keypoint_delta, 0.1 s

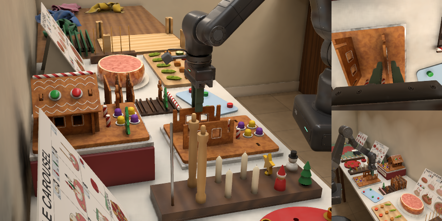R 86 484 1128, 0 100 0, -24 0 97, 20. Base. Camera 580, 0 40 91, 100 0 0

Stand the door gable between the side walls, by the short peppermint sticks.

R482471515495499500506499501 B500500500
